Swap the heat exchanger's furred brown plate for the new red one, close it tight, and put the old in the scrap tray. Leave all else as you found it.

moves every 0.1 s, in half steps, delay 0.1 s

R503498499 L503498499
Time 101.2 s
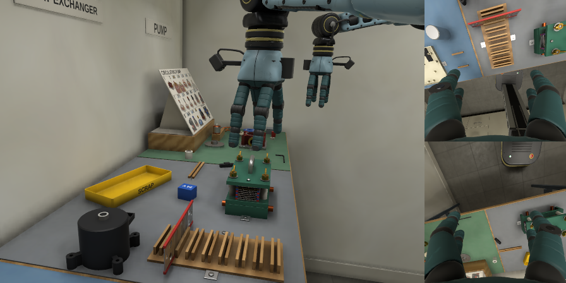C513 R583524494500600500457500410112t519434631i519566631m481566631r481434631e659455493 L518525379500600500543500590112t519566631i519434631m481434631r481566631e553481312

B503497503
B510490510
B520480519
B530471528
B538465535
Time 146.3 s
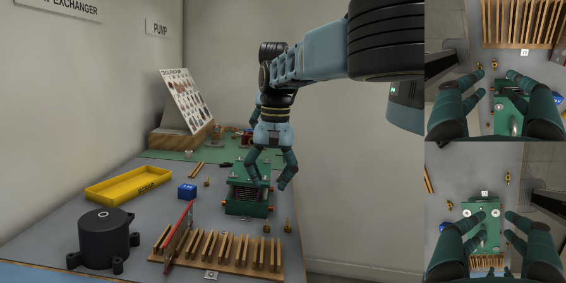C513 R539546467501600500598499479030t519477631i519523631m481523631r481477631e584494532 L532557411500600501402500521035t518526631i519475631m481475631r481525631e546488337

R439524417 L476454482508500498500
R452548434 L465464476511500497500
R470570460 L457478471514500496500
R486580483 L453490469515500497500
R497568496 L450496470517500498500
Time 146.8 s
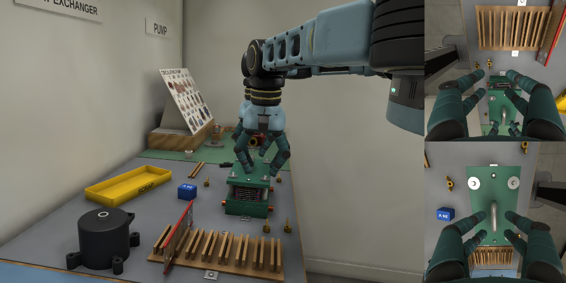C513 R528555452501600500598499479030t519477631i519523631m481523631r481477631e572497515 L525549406502600509402501521035t518526631i519475631m481475631r481525631e550486331

R503550502e501516498 L452498471515500497500
R503526502 L468500480510500499500
L485500489
L499498497502500501500
hold
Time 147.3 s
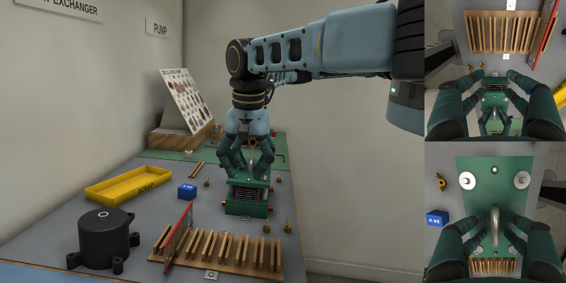C513 R528563452500600500598500479030t519477631i519523631m481523631r481477631e572501514 L517549401504598517402500521035t518526631i519475631m481475631r481525631e553488326

L503498502
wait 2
L503500502
R503498504 L503500504
hold
L503498504
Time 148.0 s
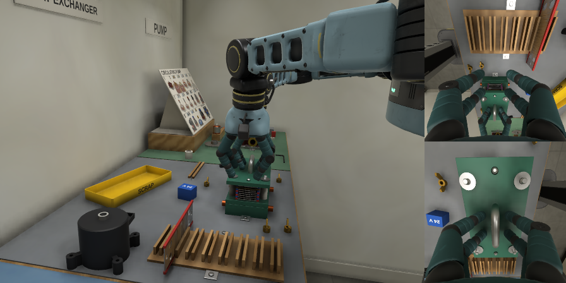C513 R528563452500600500598500479030t519477631i519523631m481523631r481477631e572501514 L517549402504598517402500521035t518526631i519475631m481475631r481525631e553488326

L503498502
R502500501
hold
Rt500504500i500494500m500494500r500505500 Lt500512500i500487500m500487500r500513500
Lt500517500i500483500m500483500r500517500
Rt500505500i500494500m500494500 Lt500514500r500515500
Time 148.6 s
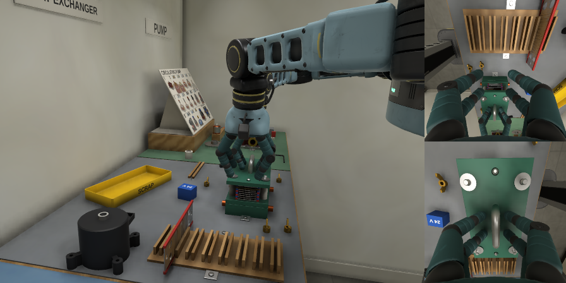C513 R527563452500600500598500479025t519479631i519521631m481521632r481479631e572501515 L517549402504598517402500521047t518532631i519469631m481469631r481530631e553488326

Rt500504500i500494500m500494500r500505500 Lm500492500
Rt500504500i500494500m500494500r500505500
Rt500504500i500494500m500494500r500505500
Rt500504500i500494499m500494499r500505500
Rt500504500i500494499m500494499r500505500
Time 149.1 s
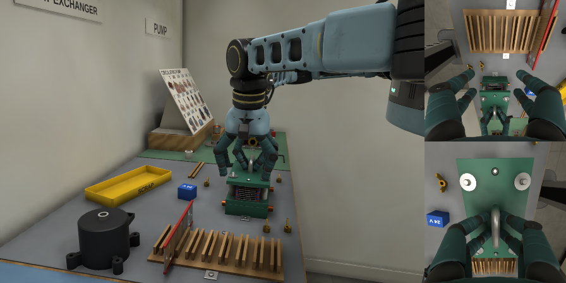C513 R527563452500600500598500479010t519486631i519512631m481512631r481486631e572501515 L517549402504598517402500521068t518542631i519458631m481458631r481542631e553488326

Rt500505500i500495500m500494500r500505500
Rt500504500i500496500r500505500
Rt500505500i500501500m500496500r500505500
Rt500505500m500500499r500505500
Rt500501500i500498499m500497499r500501499
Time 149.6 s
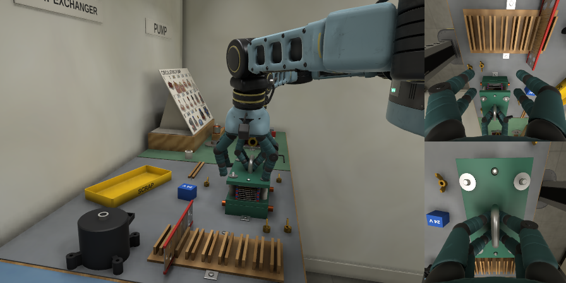C513 R528563452500600500598500479000t519492631i519508631m481507632r481492631e572501515 L517549402504598517402500521068t518542631i519458631m481458631r481542631e553488326

Rt500509495i500482492m500482491r500515492
R504496500t500517489i500470482m500470481r500527482
R504492500t500520487i500468477m500466475r500532477
R503484499t500517490i500472481m500470479r500529481
R503476499t500519488i500468477m500467476r500532477
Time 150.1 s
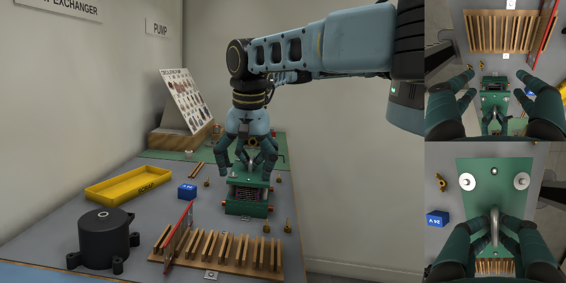C513 R528563452500600500598500479000t518497629i519502629m481504631r481495630e572501515 L517549402504598517402500521068t518542631i519458631m481458631r481542631e553488326

R503468499t501519488i500468476m500464472r500534474
R504466500t501521487i500467474m500463470r500536472
R503454502
R504442505i500468473
R508442527
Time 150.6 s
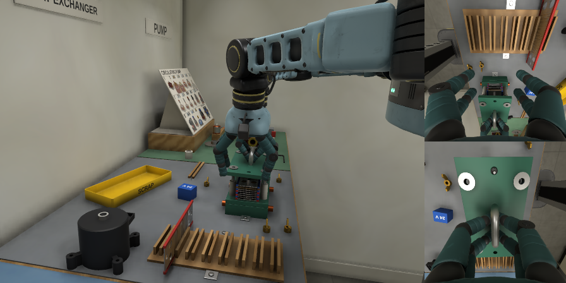C513 R528556452500600500598500479000t518498628i519502629m481504631r481495630e572498515 L517549402504598517402500521068t518542631i519458631m481458631r481542631e553488326

R516458562
R522476595
R529490612
R530498618
R530502618
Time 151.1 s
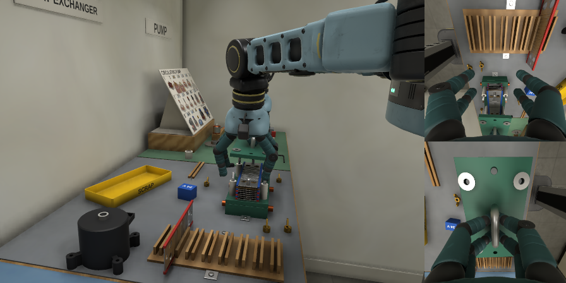C513 R531550468500600499598500479000t518498628i519502629m481504631r481495630e579495526 L517549402504598517402500521068t518542631i519458631m481458631r481542631e553488326

R528502617
R528502617
R528502617
R528502617
R529512612
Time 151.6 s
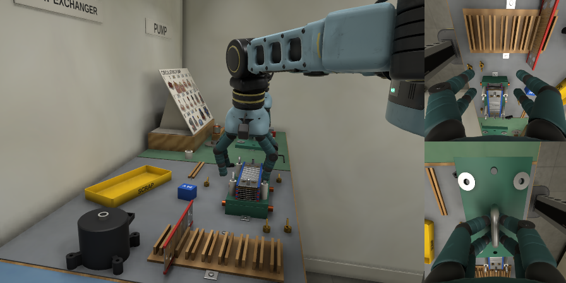C513 R537551495500600499598500479000t518498628i519502629m481504631r481495630e596495541 L517549402504598517402500521068t518542631i519458631m481458631r481542631e553488326

R526530604
R520556582e541504516
R513584551 Le498494503
R506602522
R504612505
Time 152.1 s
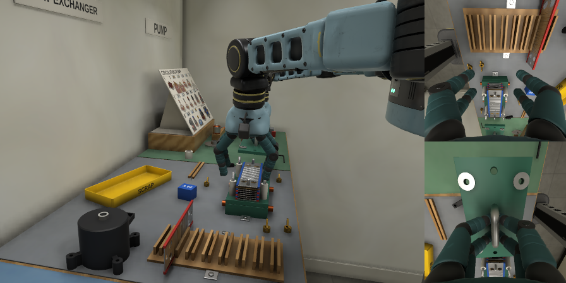C513 R541563514500600499598500479000t518498628i519502629m481504631r481495630e609496547 L517549402504598517402500521068t518542631i519458631m481458631r481542631e553488326

R504598497
R505572496
R503542495
R502522497
R502510497
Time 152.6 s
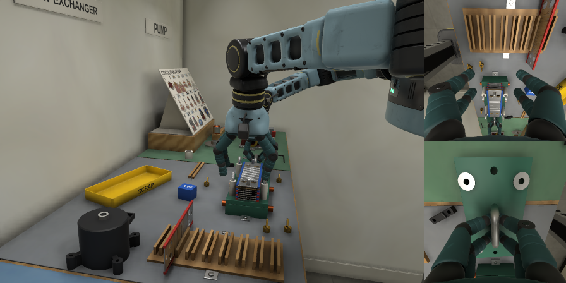C513 R541582514500600500598500479000t518498628i519502629m481504631r481495630e607502545 L517549402504598517402500521068t518542631i519458631m481458631r481542631e553488326

R501508498
R501506498
hold
hold
hold
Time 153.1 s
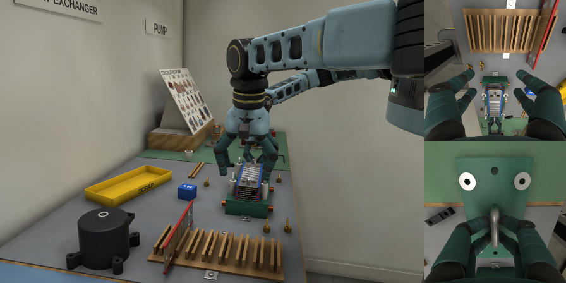C513 R541584514500600500598500479000t518498628i519502629m481504631r481495630e607503545 L517549402504598517402500521068t518542631i519458631m481458631r481542631e553488326

hold
hold
L502498497
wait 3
R504500497t500514492i500476482m500472480r500528481
Rt500502499i500494496m500491495r500510495
Rt500490502i500510501m500509500r500493500
Rt501479502i500522501m500520500r500481500
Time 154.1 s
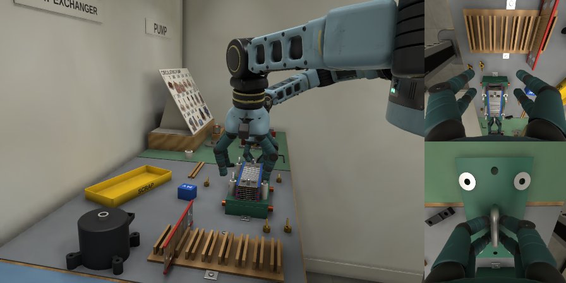C513 R541584514500600500598500479000t518497628i519503629m481505631r481494630e607503545 L517549402504598517402500521068t518542631i519458631m481458631r481542631e553488326

R501498498t501468502i500532501m500530500r500468500
R501492498t500470501i500532501m500531500r500466500
R500466500t500481500m500521500r500479500
R503432499i500511500
R503392499
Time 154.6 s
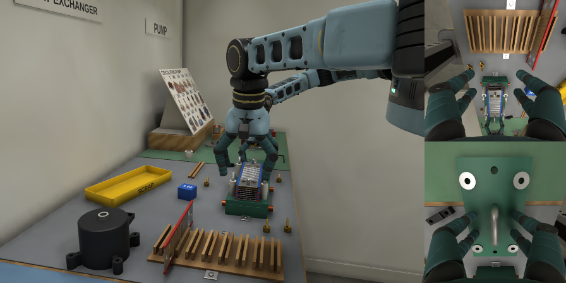C513 R541582514500600500598500479061t518460631i519538631m481538631r481460631e607503545 L517549402504598517402500521068t518542631i519458631m481458631r481542631e553488326

R501368494
R494368467
R486386430
R477426391
R471464364e405490453
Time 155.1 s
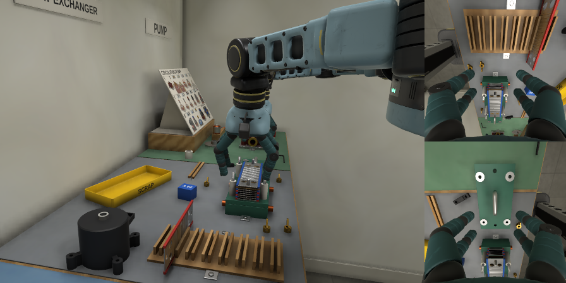C513 R540557509499600500598501479068t519458631i519542631m481542631r481458631e607496546 L517549402504598517402500521068t518542631i519458631m481458631r481542631e553488326

R468490349
R470496345
R471498344
R472500346
R472512354
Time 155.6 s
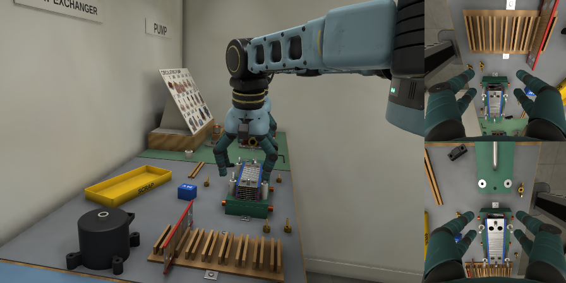C513 R533552477500600500598500479068t519458631i519542631m481542631r481458631e585496533 L517549402504598517402500521068t518542631i519458631m481458631r481542631e553487326

R475530369
R484560411
R492584452
R499578486
R503556499 L503498502
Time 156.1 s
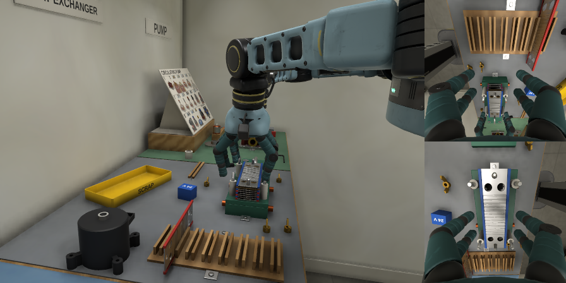C513 R528561452501600501598499479068t519458631i519542631m481542631r481458631e572501515 L517549401504598517402500521068t518542631i519458631m481458631r481542631e553487326

R503530504
R503512502
hold
hold
hold
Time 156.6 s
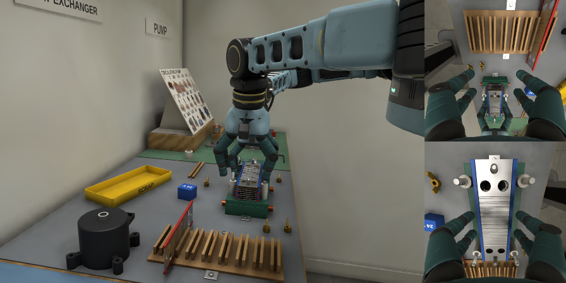C513 R528569452500600500598500479068t519458631i519542631m481542631r481458631e572504514 L517549401504598517402500521068t518542631i519458631m481458631r481542631e553487326

Rt500506500i500495500m500494500r500506500
Rt500502500i500498500m500498500r500503500
Rt500506500i500491500m500491500r500510500
Rt500505500i500495500m500495500r500505500
Rt500505500i500495500m500495500r500505500
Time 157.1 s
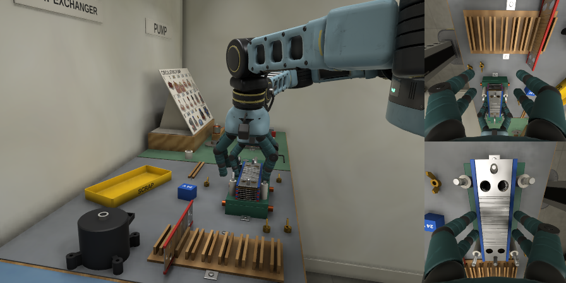C513 R528569452500600500598500479058t519463631i519537631m481537631r481464631e572504514 L517549401504598517402500521068t518542631i519458631m481458631r481542631e553487326

Rt500501500
Rt500506499i500490498m500489498r500511498
Rt500511498i500482496m500482496r500518497
Rt500514497i500479495m500479495r500522495
Rt500513498i500480496
R502498501m500480496r500521496
R502496501
R502490501
R502484501
R502478501
